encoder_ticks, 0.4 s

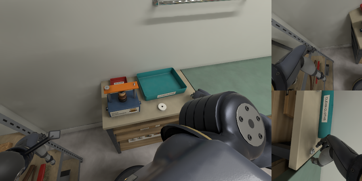R joints 121 147 -138 87 122 -13 -125, 166 -707 25, 18 -69 -71, 97 25 0, 26, tips 14 18 124, 15 75 125, 6 43 74, -10 40 66, -22 39 60. L joints 32 33 -49 137 18 -107 60, 420 120 202, 0 0 -100, -100 0 0, 96, tips 15 12 123, 21 -106 124, 4 -106 125, -13 -107 122, -28 -104 102. Torso joints 779. Base. Head -43 50. Camera 106 -52 686, 47 -44 -77, -68 -73 0
3420,3717,476,3035,3436,1902,623,26,14,18,124,15,75,125,6,43,74,-10,40,66,-22,39,60,2416,2428,1493,3602,2254,835,2731,96,15,12,123,21,-106,124,4,-106,125,-13,-107,122,-28,-104,102,779,0,0,2048,1559,2619

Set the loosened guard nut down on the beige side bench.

3442,3718,460,3010,3479,1900,566,26,15,18,124,15,76,125,6,43,75,-10,40,66,-21,39,60,2416,2428,1493,3602,2254,835,2731,96,15,12,123,21,-106,124,4,-106,125,-13,-107,122,-28,-104,102,779,0,0,2048,1560,2619
